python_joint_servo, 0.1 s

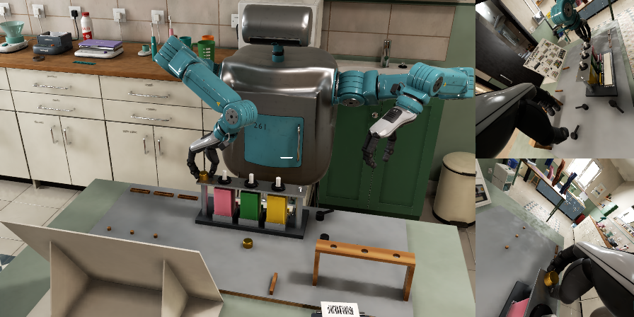R joints 132 6 -124 85 118 -103 167, 486 -134 159, 1 -1 -100, -25 -97 1, 19, tips 3 32 122, 25 63 124, 7 68 125. L joints 148 76 -116 108 115 -69 -12, 468 325 254, 0 0 -100, -72 69 0, 35, tips 16 -23 124, 24 -73 125, 6 -73 125. Torso joints 243. Base. Camera 1622 247 834, -86 -21 -46, -24 97 0
right.servo_j([2.307, 0.103, -2.169, 1.486, 2.066, -1.805, 2.918])
right.gripper.move(0.019)
right.move_thumb(0.003, 0.032, 0.122)
right.move_index(0.025, 0.063, 0.124)
right.move_middle(0.007, 0.068, 0.125)
left.servo_j([2.583, 1.318, -2.030, 1.879, 2.003, -1.208, -0.218])
left.gripper.move(0.035)
left.move_thumb(0.016, -0.023, 0.124)
left.move_index(0.024, -0.073, 0.125)
left.move_middle(0.006, -0.073, 0.125)
torso.move(0.243)
base.move(0.000, 0.000, 0.000)

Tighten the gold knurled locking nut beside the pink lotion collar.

right.servo_j([2.310, 0.107, -2.166, 1.483, 2.070, -1.809, 2.915])
right.gripper.move(0.023)
right.move_thumb(0.004, 0.029, 0.122)
right.move_index(0.025, 0.065, 0.124)
right.move_middle(0.007, 0.071, 0.125)
left.servo_j([2.579, 1.235, -2.039, 1.936, 1.880, -1.136, 0.063])
left.gripper.move(0.040)
left.move_thumb(0.015, -0.019, 0.124)
left.move_index(0.024, -0.074, 0.125)
left.move_middle(0.006, -0.074, 0.125)
